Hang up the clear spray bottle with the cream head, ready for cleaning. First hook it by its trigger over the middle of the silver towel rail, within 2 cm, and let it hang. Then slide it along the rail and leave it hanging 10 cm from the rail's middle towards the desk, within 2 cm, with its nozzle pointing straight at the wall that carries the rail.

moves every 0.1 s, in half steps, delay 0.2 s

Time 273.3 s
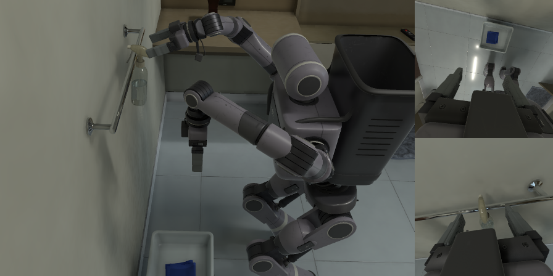C539 R459655558407538499499500600093e536666618 L500700472500600500501500600094e560665437

R522464500e519480492
R516472500
R508484499
hold
hold
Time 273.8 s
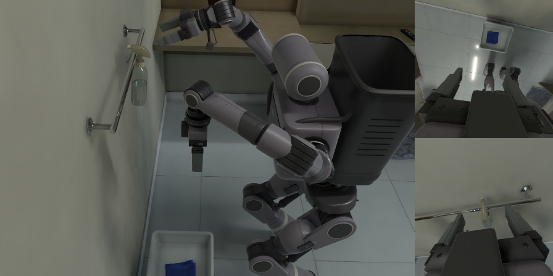C539 R466646558407538499499500600093e540662616 L500700472500600500501500600094e560665437

hold
hold
hold
hold
hold
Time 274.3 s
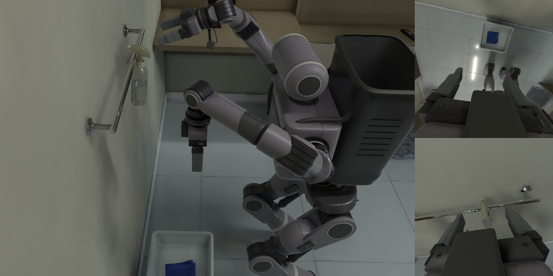C539 R466646558407538499499500600093e540662616 L500700472500600500501500600094e560665437

hold
hold
hold
hold
hold
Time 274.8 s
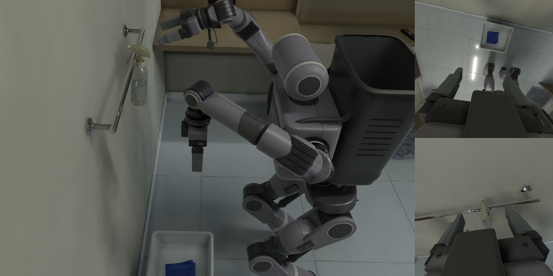C539 R466646558407538499499500600093e540662616 L500700472500600500501500600094e560665437

done
